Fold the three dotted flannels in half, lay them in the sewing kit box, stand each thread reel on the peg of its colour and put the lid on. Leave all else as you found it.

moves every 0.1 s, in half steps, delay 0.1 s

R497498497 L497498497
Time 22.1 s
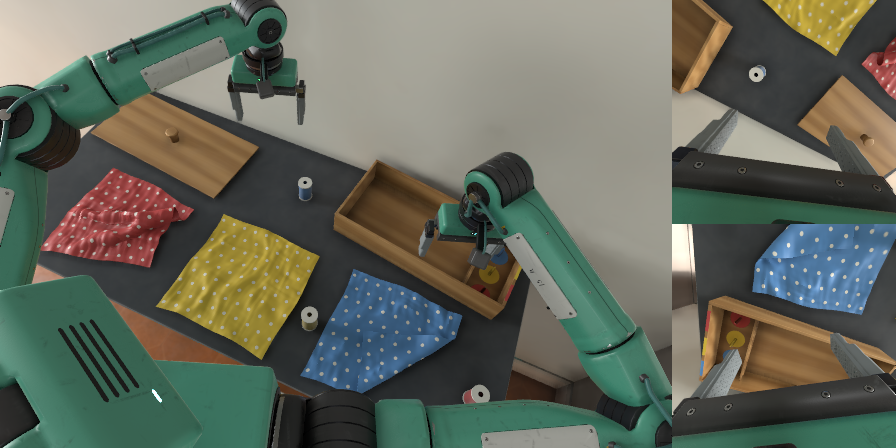C559 R564674338500600501400500505110e608647261 L474659404500600499400500504110e397617353

E510502
E535505
E568510
E599515
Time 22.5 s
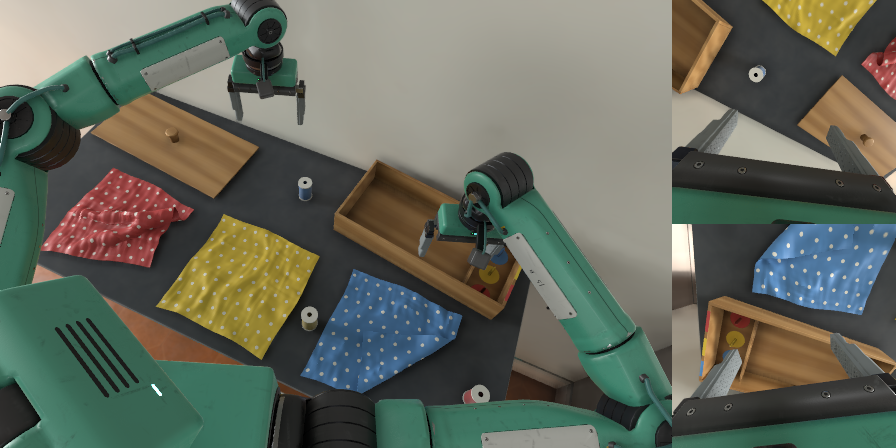C559 R563674338500600500400500505110e608647261 L474659403500600499400500504110e397618353

E617518
E620519
E603516
E571511
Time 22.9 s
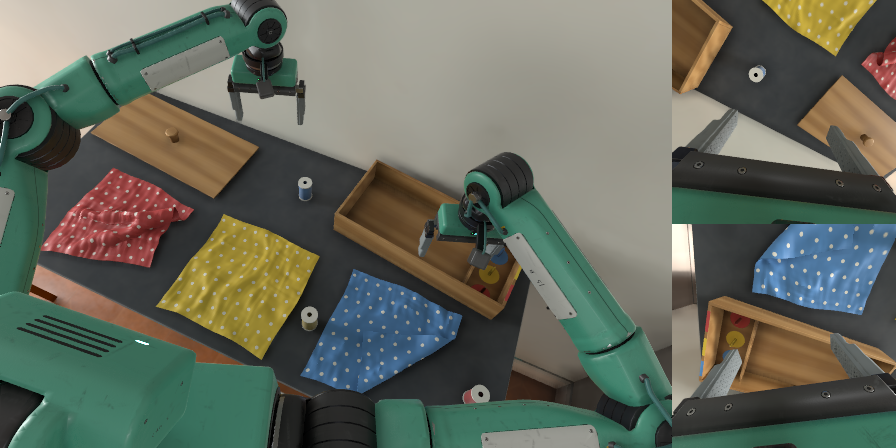C559 R563674338500600500400500505110e608647261 L474659404500600499400500504110e397617353

hold
hold
hold
hold
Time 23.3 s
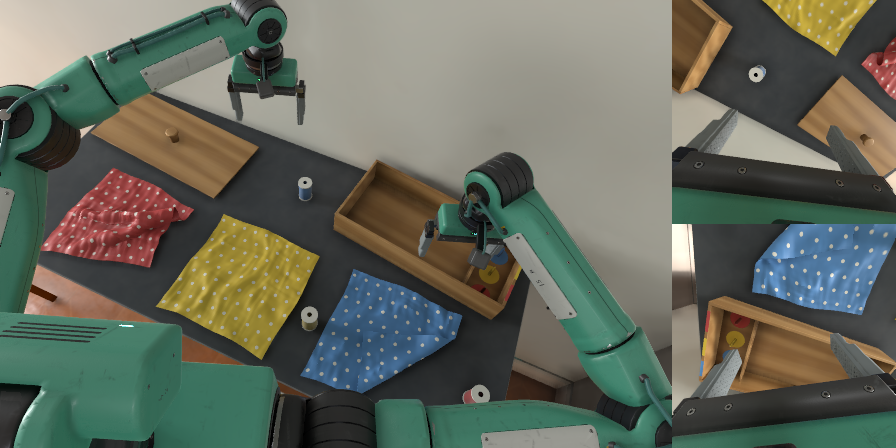C559 R563674338500600500400500505110e608647261 L474659404500600499400500504110e397617353

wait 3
R498492498 L498492498
R498478498e500480502 L498480498e506486500
R498462498e500462502 L498462496e506468500
R498450498e500452502 L496450496e506458500
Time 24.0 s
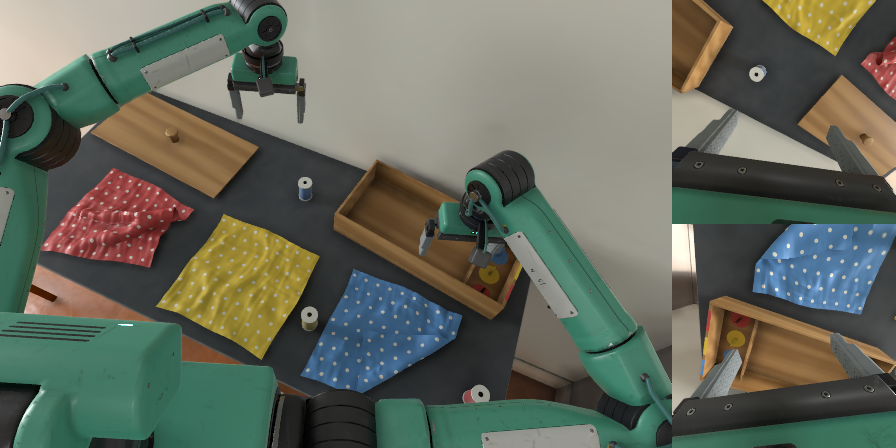C559 R564671338500600500400500505110e608643261 L474656404500600499400500504110e397613353

R498448498e500452504 L496448496e508460500
R498454498e500456502 L498454498e508462500
R498460498e500460502 L498462498e506464502
R498464498e500460500 L498466498e504466502
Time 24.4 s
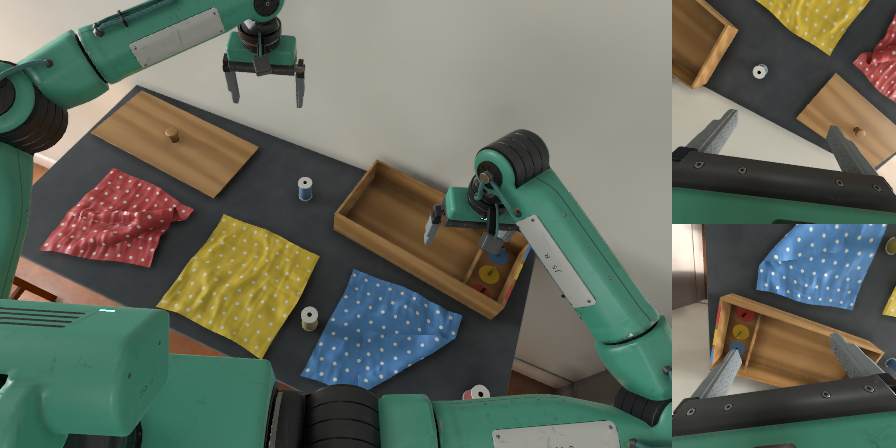C559 R564661338500600501400500505110e608634261 L474646403500600499400500504110e397604353

R498476498e500468500 L498476498e502474504
hold
hold
hold
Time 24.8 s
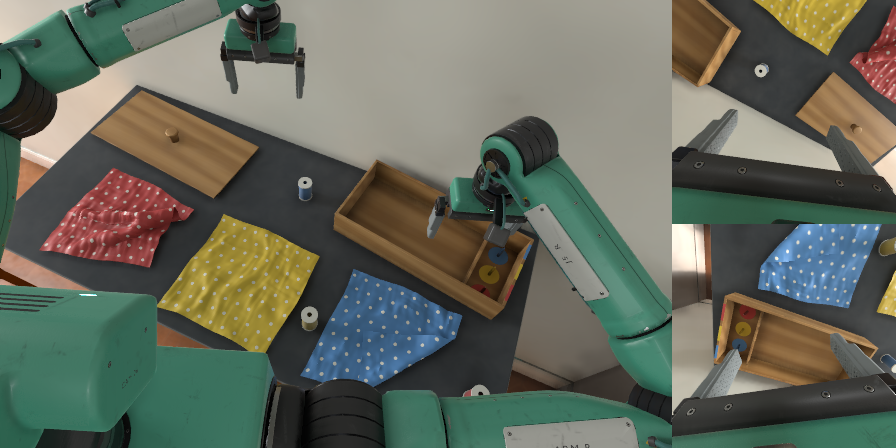C559 R564657338500600501400500505110e608630261 L474642403500600499400500504110e397601353

hold
hold
B500502496
B498508484
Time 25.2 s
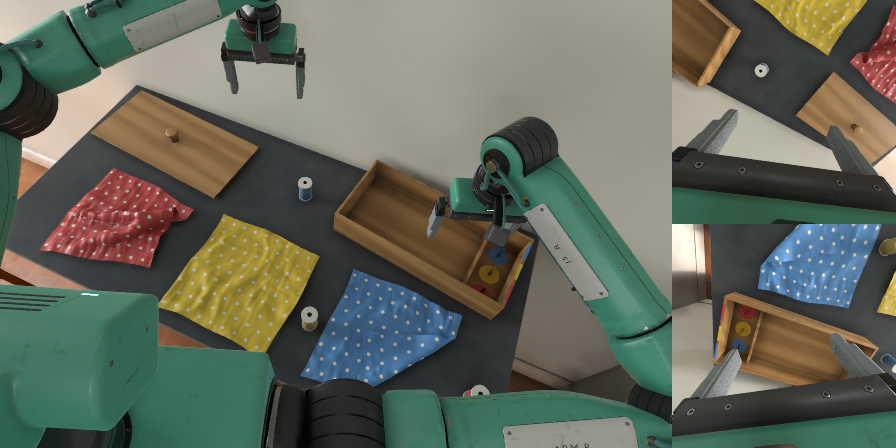C559 R564657338500600500400500505110e608630260 L474642404500600499400500504110e397601353

B496517467
B495525451
B495530440
B494532435
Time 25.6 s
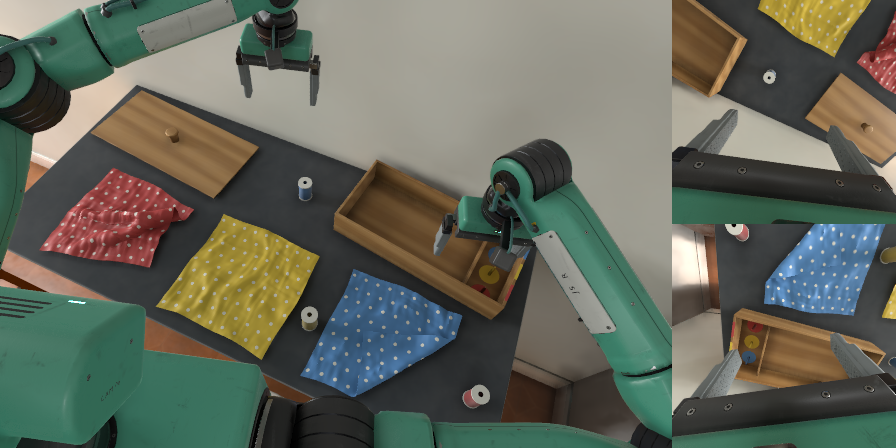C559 R566657323500600500401500517110e599630237 L484642398500600499401500516110e402600358

B494532436
B495529442
B496524452
B497516467
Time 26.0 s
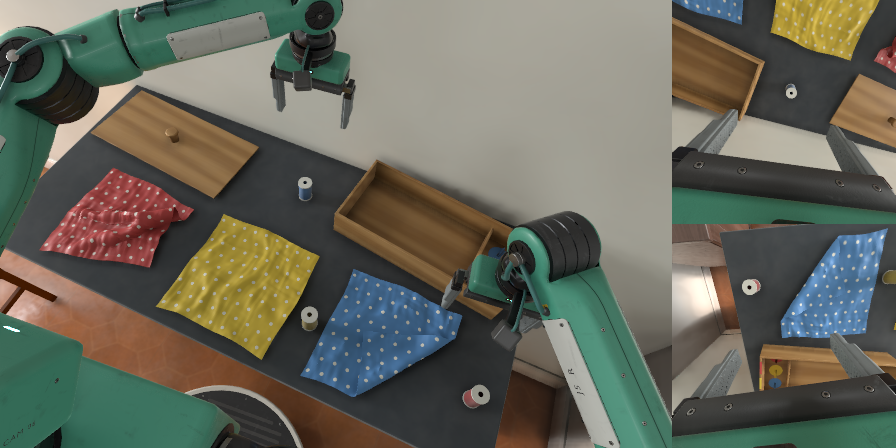C559 R565657298500600501406500535110e583630209 L499642387500600499406500534110e411601362

B498507484
hold
hold
hold
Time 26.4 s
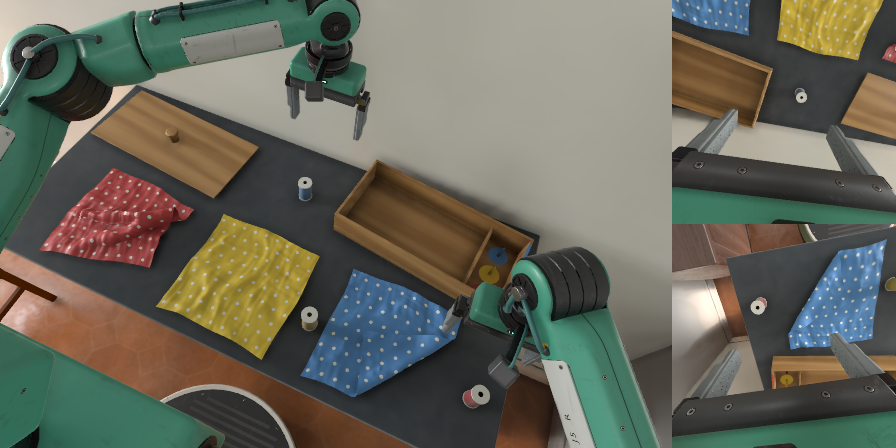C559 R565657292500600501408500539110e580630204 L503642384500600499407500538110e413601362

hold
R494500500500506500500 L495502493500506500500
R498506505500512500492 L501512487500512500492
R502516510500520500500 L508522477500520500500
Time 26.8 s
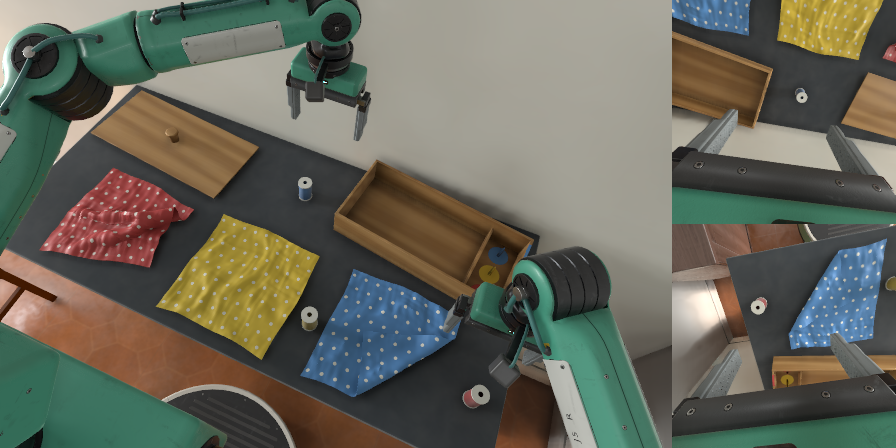C559 R564657292500600500409500542110e580630205 L502643383500600499409500540110e412601363

R504522514500528500491e505506511 L509530470500528500489
R502522516500534500500e505506517 L509536464500534500500
R502524516500536500493 L509538464499536498493
R501524517499536498500 L509536464499536498500
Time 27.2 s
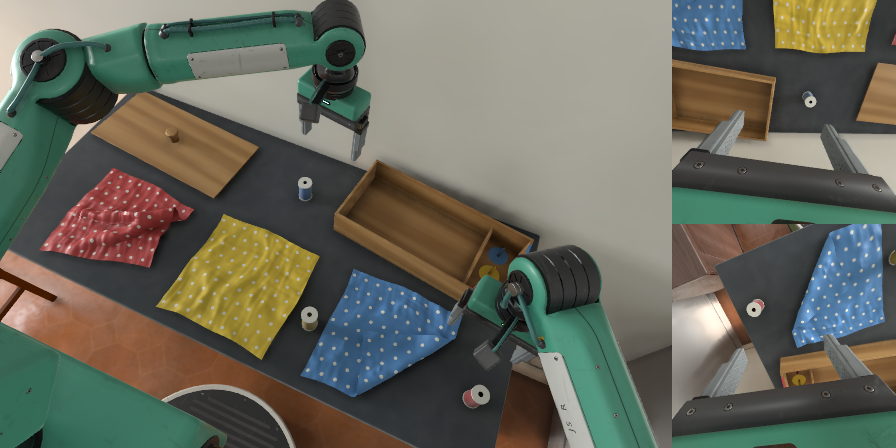C559 R566663296500600500420500561088e581630207 L505650377500600500420500560088e413605364

R501526517499536498493 L511536463500536500493
R503526518502536499500 L511538463500538500500e517518499
R503526518502536499493 L511538463500536500493
R502524516500536500500 L511536463500536500500
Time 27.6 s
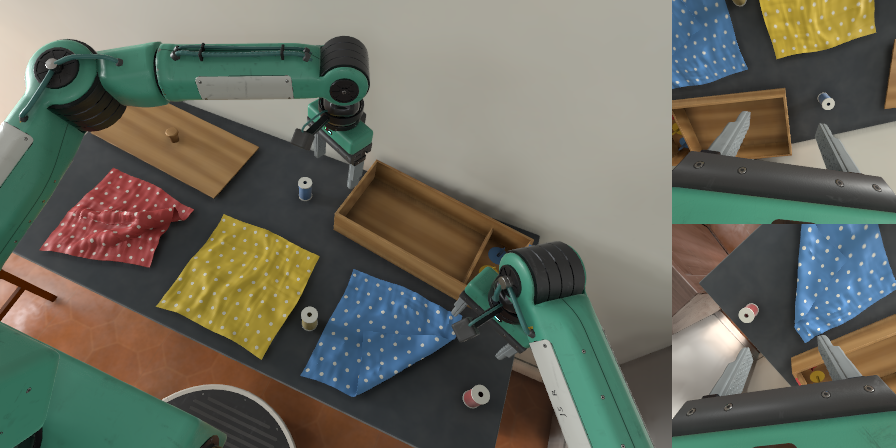C559 R567669300500600500440500580074e581629210 L508659369500600499440500580074e415609365

R501524517500536500493 L511538463499536498493
R501524519500536500500 L511538463499536498500
R503526518500536500493 L511538463500536500493
R502526516500536500500 L511536463500536500500e521518493
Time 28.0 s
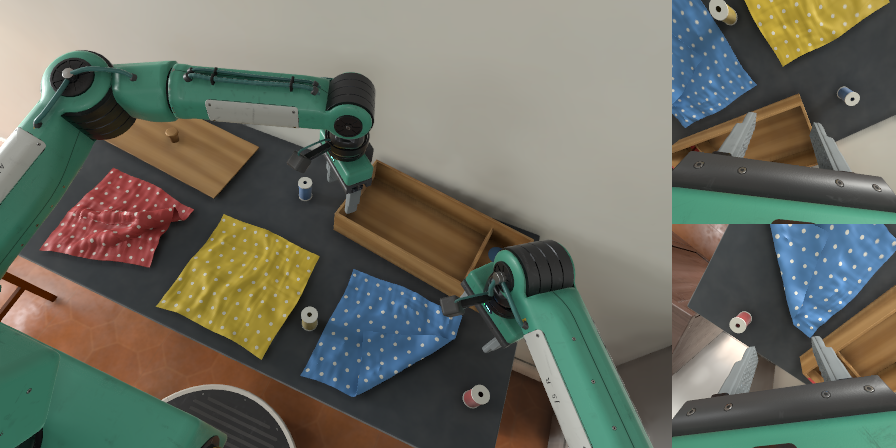C559 R568675304500600500464500593060e582628213 L511667361500600499463501593060e418614365

R502524516500536500493e505506522 L511536463500536500493
R502524516502536499500 L511536463502536499500
R501526519502536499493 L511538463502536499493
R501524519499536498500 L511538463500536500500
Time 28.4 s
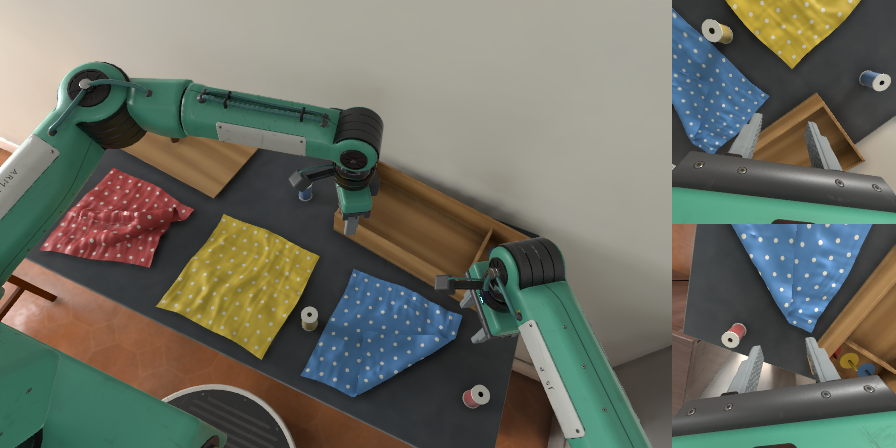C559 R569681308500600500492500600046e583628217 L514676353500600500490500600046e422618364

R503524518499536498493 L509538464500536500493
R502526516500536500500 L511538463500536500500
R502526516500534500491 L511538465500536500491
R502524516500534500500 L511536465499536498500
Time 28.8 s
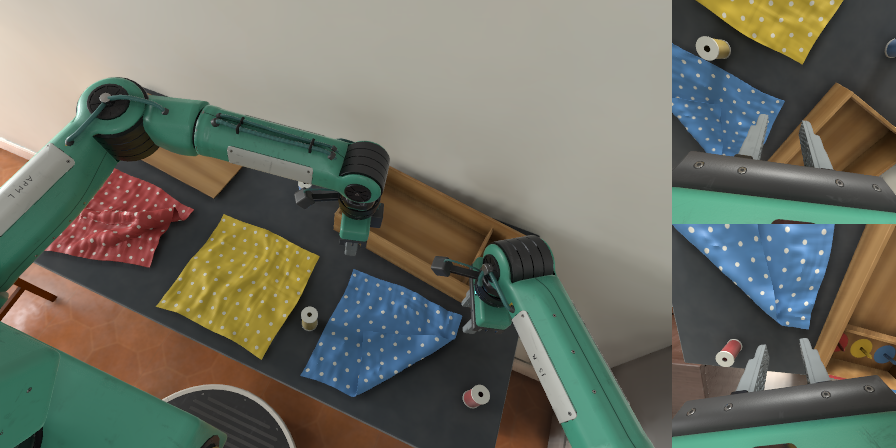C559 R570687313500600499519501598030e583628221 L517685345500600500518500598030e426624362

R501520517502532499500 L508532468499532498500e518518490
R500514511502522499500 L505522476500524500500
R499508507500514500500 L503512481500516500500
R499502503500508500500 L500506489
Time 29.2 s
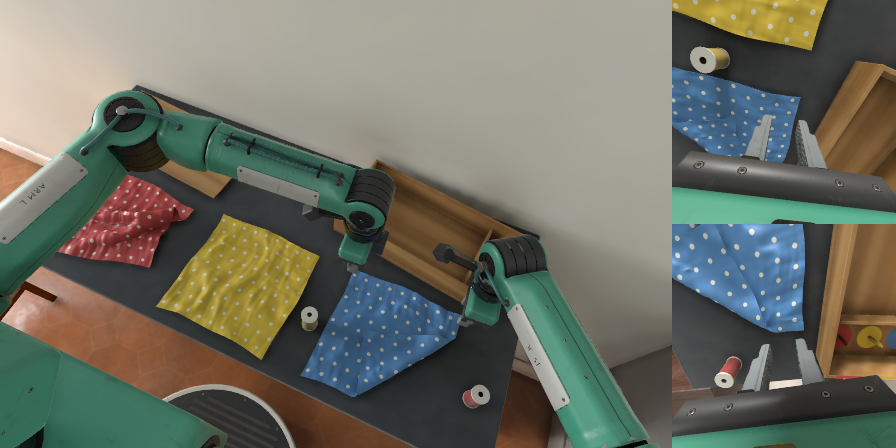C559 R571692316500600500538500592030e583627224 L519691339500600500539500592030e429627361

hold
hold
R497498497
hold
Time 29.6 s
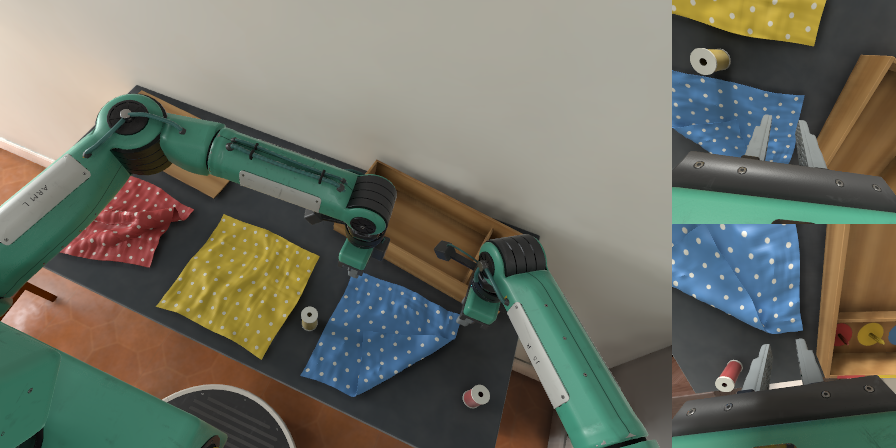C559 R571692316500600500541500591030e583627224 L520692339500600500540500592030e429627361

R497498499
R496496500 L496496500
R495494498
hold
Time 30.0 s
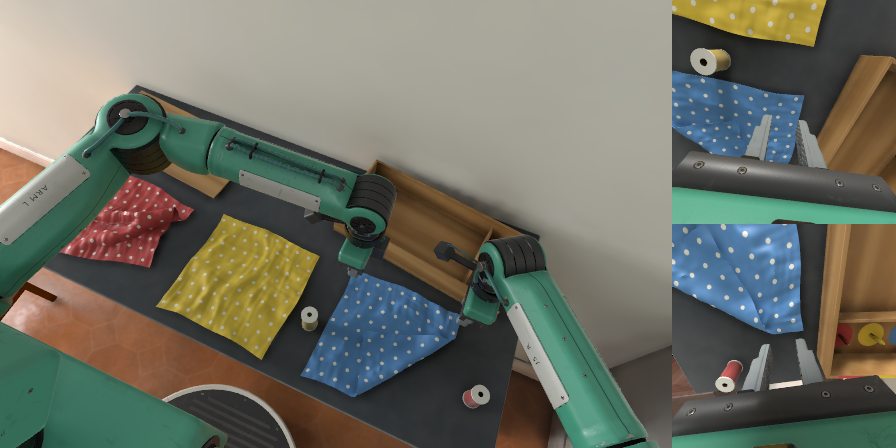C559 R571692316500600500540500591030e583627224 L519692339500600500540500592030e429627361

hold
hold
R500516500 L500514500
R503546503 L503544503
R507572506 L509572505500502500500
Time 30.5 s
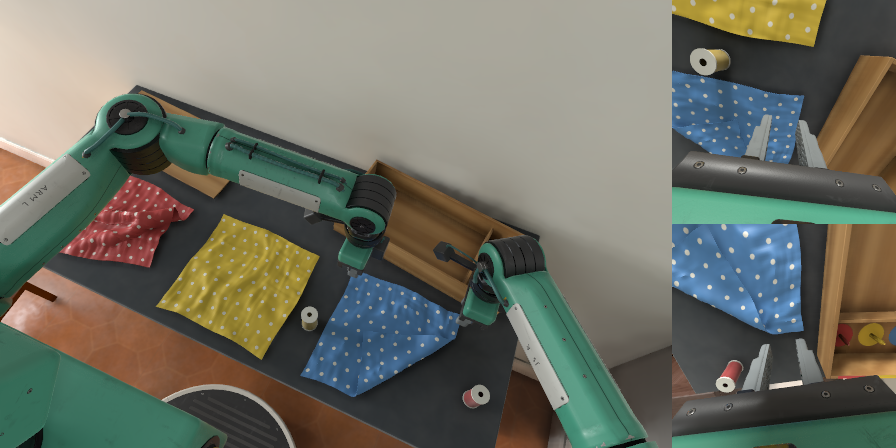C559 R571695316500600500540500591030e584628225 L520694339500600500540500592030e430630361

R509590505499502498500 L512590508
R506586504 L509586505502502499500
R500566500 L503566501
R497540499 L497540499
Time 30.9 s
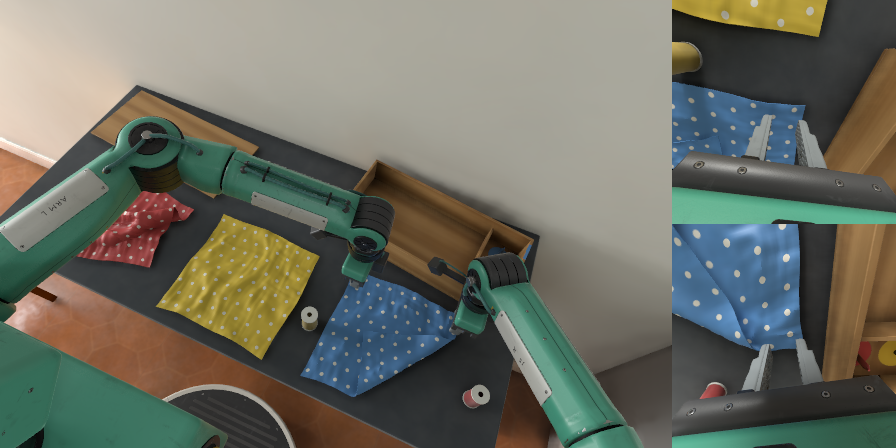C559 R573713318500600499541501591030e584632230 L522713340500600500542500591030e432641360

R497520497 L497518499
R497516497 L498508501
R497510497 L498508501
R497508497
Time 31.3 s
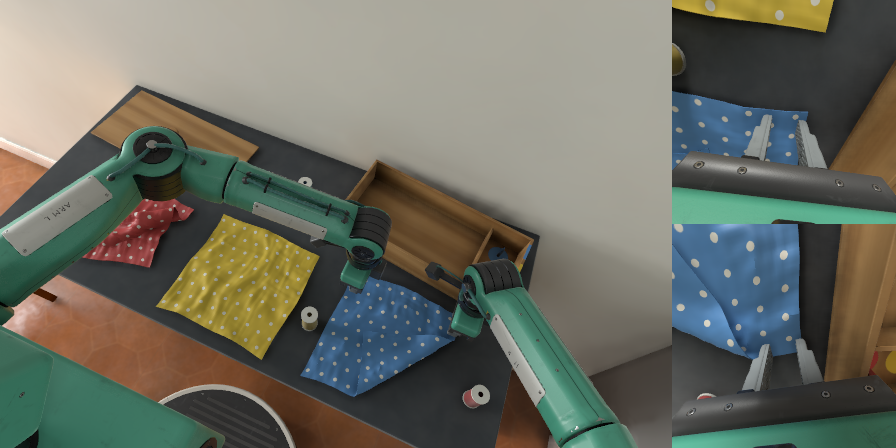C559 R573714318501600500541499591030e584632230 L522716340500600500542500591030e433642359

R497506497
L498506501
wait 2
R497504497501500502496 L498506501500500500496
L498504501
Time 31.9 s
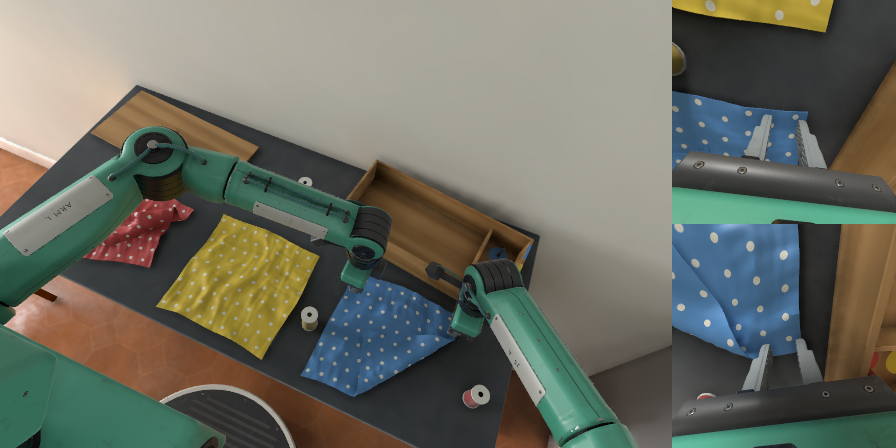C559 R573714318501600500541500591030e584632229 L522716340500600500542500591029e433642359

R497502497500500500492 L497504499500498500492
hold
R497504499498498501493 L497504499500500500493
hold
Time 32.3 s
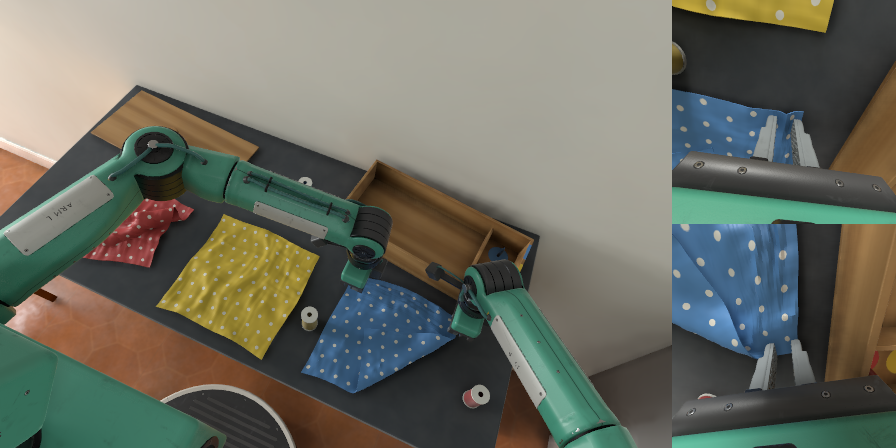C559 R573714318501600501541499591012e584633229 L522716340500600500541500591011e433642359

R497504499500500500495 L497504499500500500495
hold
R497504497500500500495 L497504499500500500495
hold
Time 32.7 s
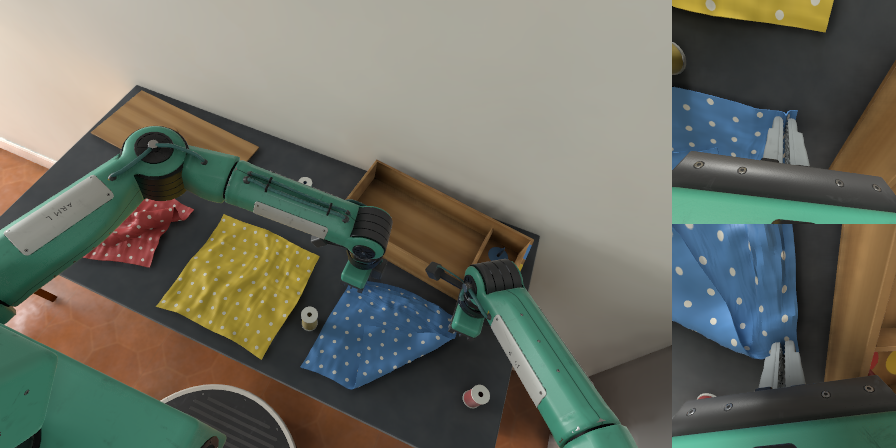C559 R573714318500600500541499591000e584633229 L522716340500600500541500591002e433642359

hold
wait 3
R497494497498500501510
R497486497498500501530
R496484500
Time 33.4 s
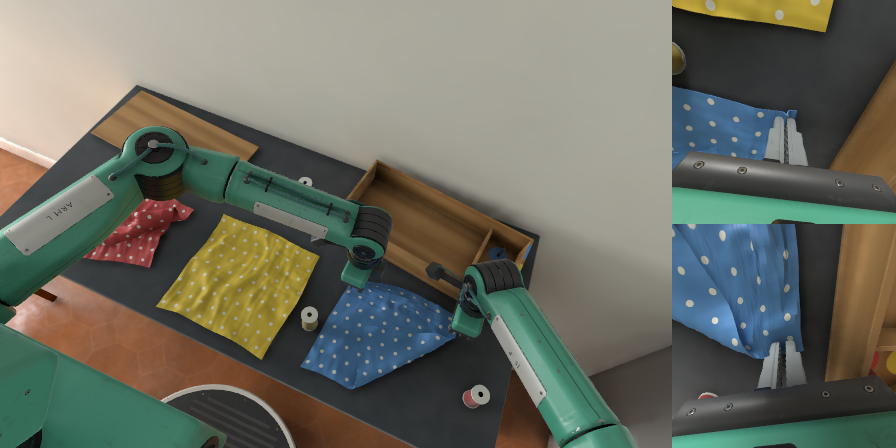C559 R573713318500600500541500591028e584632229 L522716340500600500541500591002e433642359

R494490500
hold
R496496500
hold
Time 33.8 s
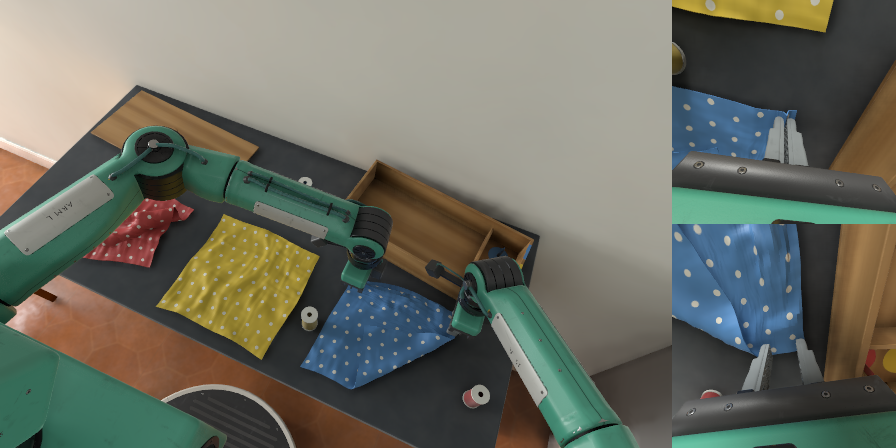C559 R572712318500600500541500591030e584632229 L522716340500600500541500591002e433642359

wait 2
R500504500502500499500
R500512500
R497514499
R497510499
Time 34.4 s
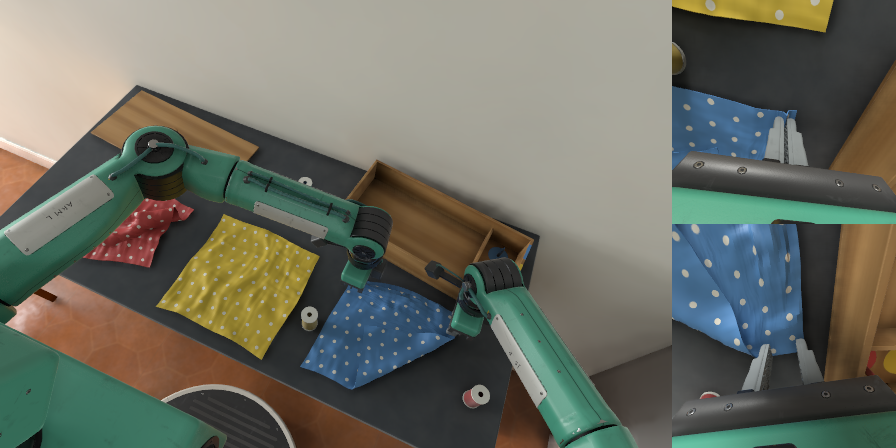C559 R572714318500600501541499591030e584633229 L522716340500600500541500591002e433642359

hold
hold
R497506499500500500496
hold
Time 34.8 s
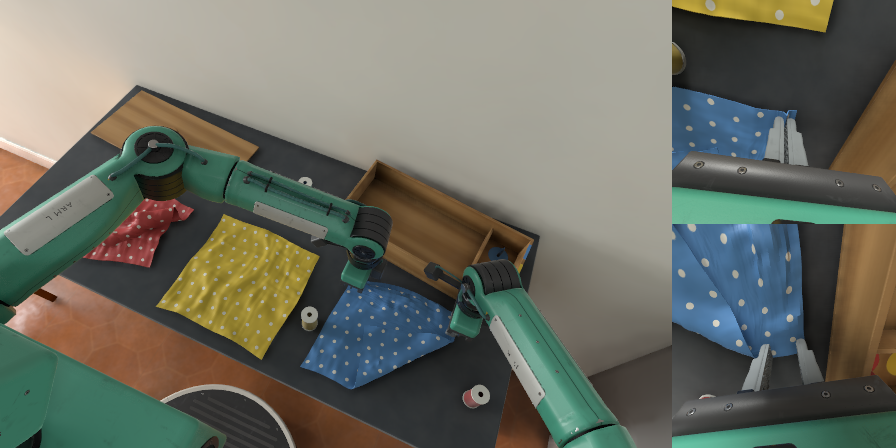C559 R572714318501600501541499591026e584633229 L522716340500600500541500591002e433642359

R497506499500500500492
hold
R497506499500500500493
hold
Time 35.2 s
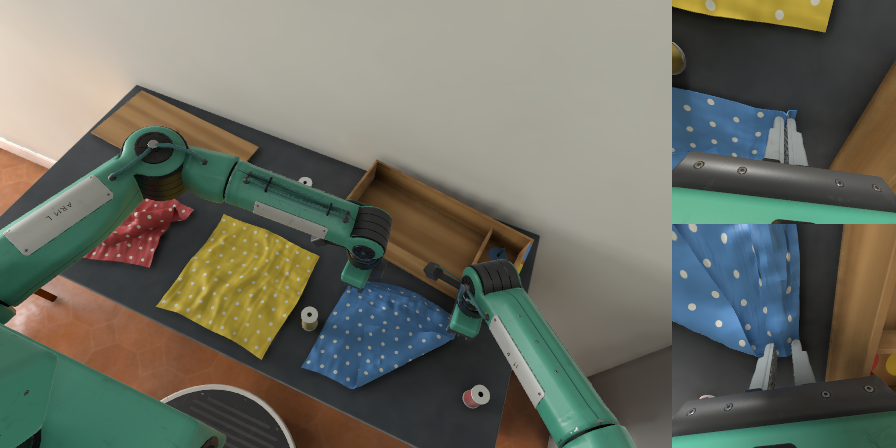C559 R572714318501600501541499591012e584633229 L522716340500600500541500591002e433642359

R499506498498500501495
hold
R497506499500500500495
hold
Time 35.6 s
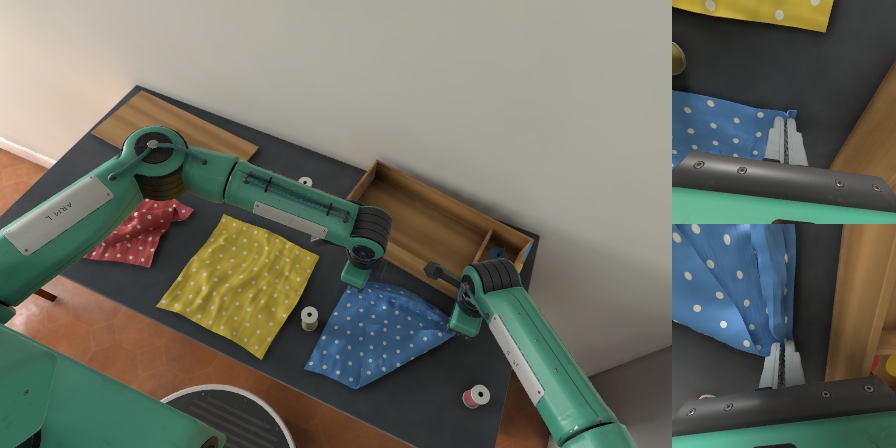C559 R572714318501600501541499591002e584633230 L522716340500600500541500591002e433642359

hold
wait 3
R497492499 L498492501
R497476499 L498474501
R499444503 L501444502
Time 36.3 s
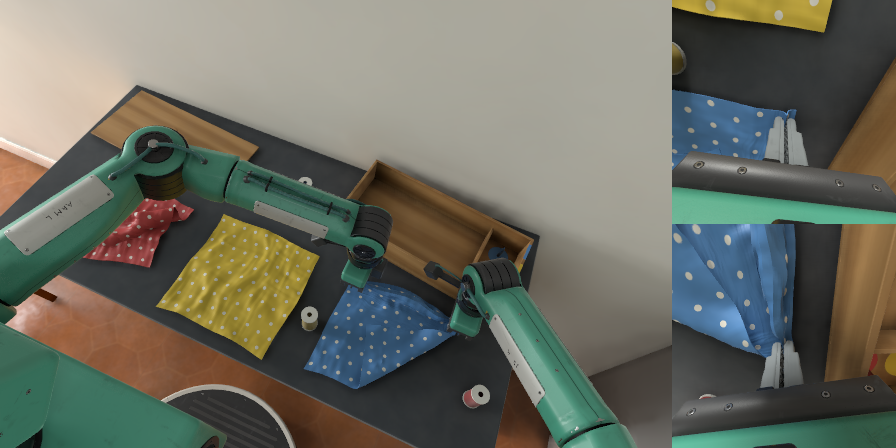C559 R572712318501600500541499591002e584633229 L522714341500600500541500591002e432641360

R498416505 L501416502
R500400506 L500398506e498446496
R503394507e497470503 L501394508e503446492
R504390509498500501500 L504390509e504448490
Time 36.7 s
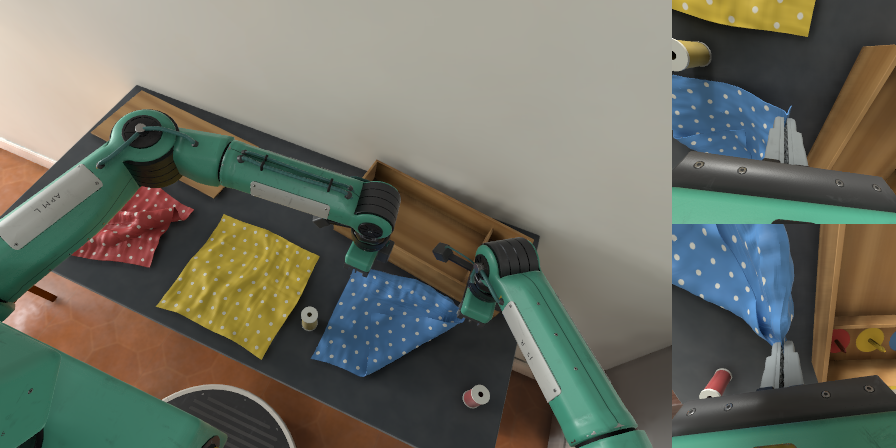C559 R573692320501600501541499591002e584628227 L523694342500600500541500591002e432631359

R503388512 L504388509e507448486
R503388512 L501388508e502444484
R502388510 L501390508
R503390507 L503390507
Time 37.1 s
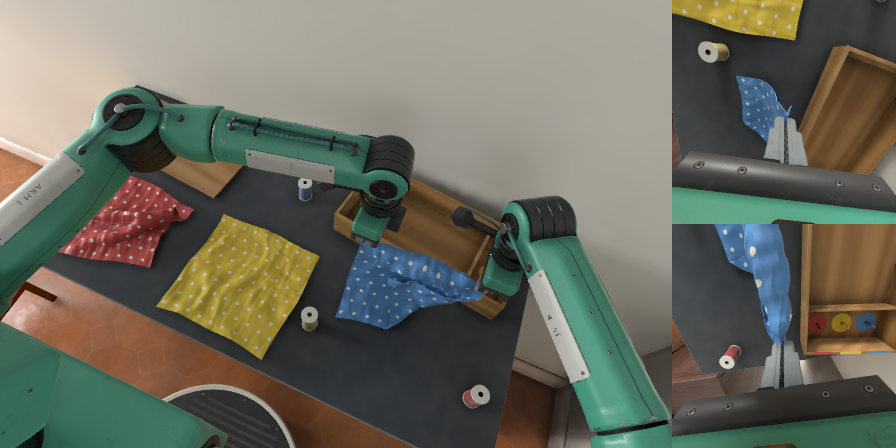C559 R574668322500600500541500591002e583621229 L524670344500600500541500591002e432618357

R503396507 L503396507
R501418508e492466518 L500418506
R500444504498500501500 L499446503
R497482497 L497484499
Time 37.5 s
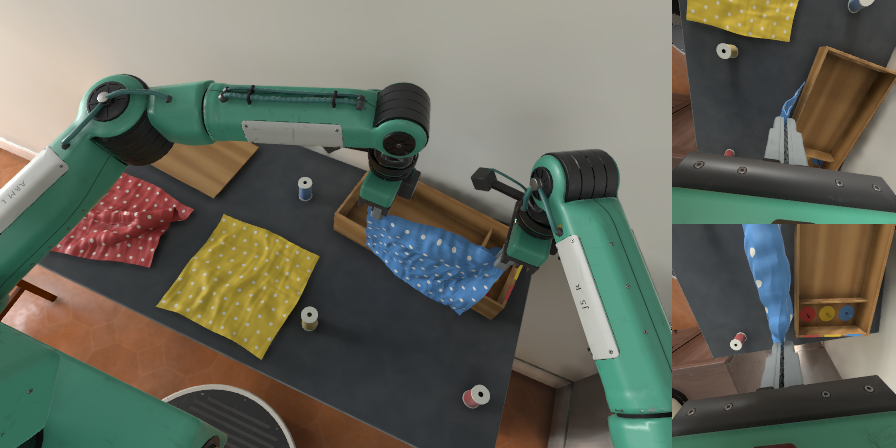C559 R575651323500600500541500591002e582616232 L525653346500600500541500591002e433612353

R494518492 L494518492e501506502
R490548480 L490548480e494516511
R484564468 L482566468
R475568450 L474570452
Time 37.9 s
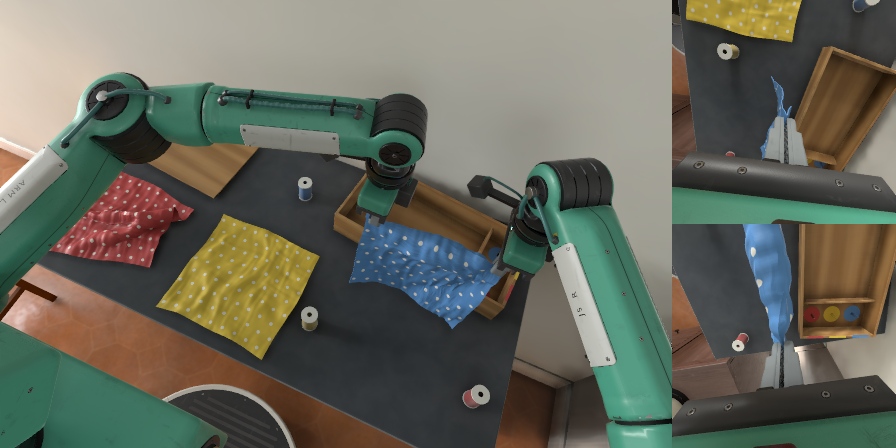C559 R573659320500600499541501591002e582619228 L524661342500600500541500591002e431614355

R470566439 L471568441
R467564431 L468564433
R466564430 L466564430e496524510
R466562430 L467562431e499522507
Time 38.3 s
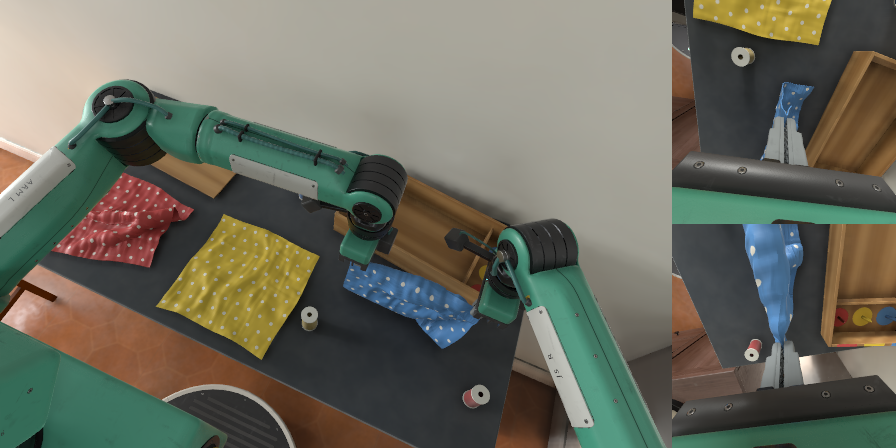C559 R567674306500600500541500591002e582630215 L517676328500600500541500591002e429619359

R464560430 L465564432e503522503
R466560434 L466562434
R470554439 L470554439
R476540454500500500500 L478540453
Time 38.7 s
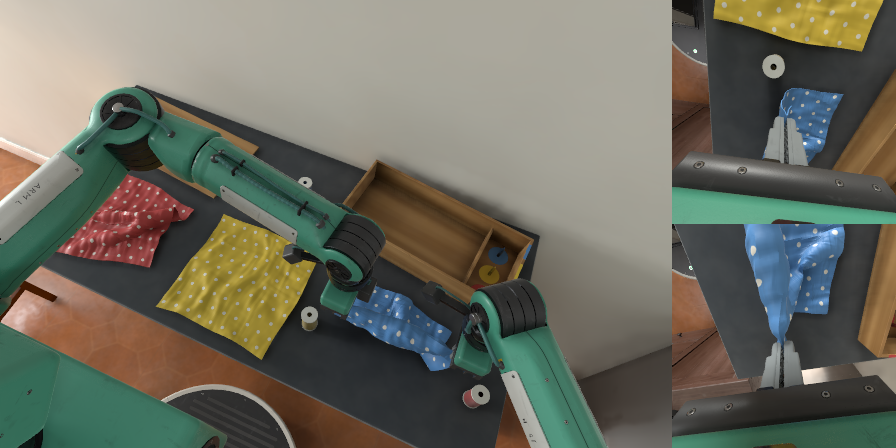C559 R560688291500600500541501591002e579640201 L511689314500600500541500591002e430624359

R485524469 L483526470
R491510484 L490512487
L496502495
hold
